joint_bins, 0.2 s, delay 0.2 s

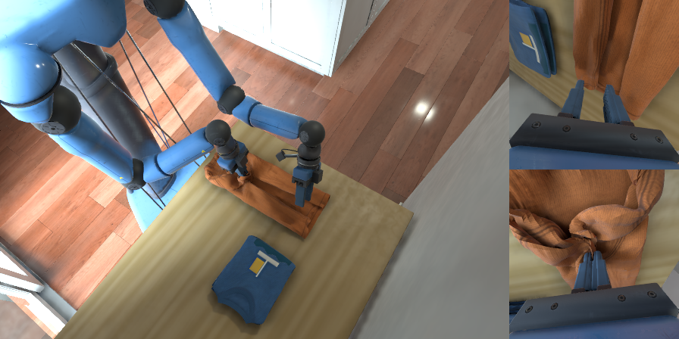R joints -42 4 117 -9 -108 43, 401 26 40, 26 4 -96, 7 100 6, 3. L joints -8 27 83 30 -91 9, 627 21 71, 20 -54 -82, 15 84 -52, 35. Torso joints 601. Base. Camera 757 -416 1135, -26 38 -89, 87 49 -5

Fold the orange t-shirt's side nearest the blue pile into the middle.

128 128 127 128 129 128 3 129 135 121 124 119 109 102 128 128 128 128
